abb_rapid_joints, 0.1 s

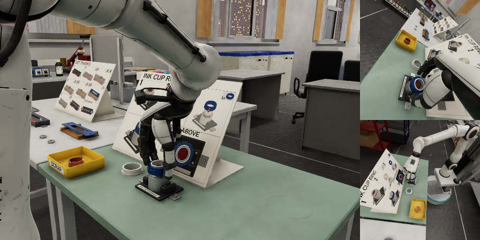R joints -4 2 109 21 61 -92, 560 157 70, 2 -1 -100, 50 87 0, 77, tips 21 17 176, 33 115 178, 8 115 178, -14 57 93, -30 55 85. Torso joints 296. Camera -11 -232 371, 84 48 -26, 50 -87 1
MoveAbsJ [-4.3,1.8,108.6,21.3,61.4,-91.7], vmax, fine, tool0;
g_MoveTo 76.5;
Set_thumb [21.4,17.4,176.4];
Set_index [33.4,115.0,178.1];
Set_middle [8.5,115.4,178.0];
Set_ring [-14.1,56.5,93.4];
Set_little [-30.3,55.4,84.6];
Set_torso [295.8];

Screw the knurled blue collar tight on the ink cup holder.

MoveAbsJ [-2.6,8.8,100.5,17.5,78.0,-113.9], vmax, fine, tool0;
g_MoveTo 75.8;
Set_thumb [21.4,17.6,176.4];
Set_index [33.4,114.1,178.1];
Set_middle [8.5,114.5,177.9];
Set_ring [-14.2,56.3,92.6];
Set_little [-29.9,55.3,84.4];
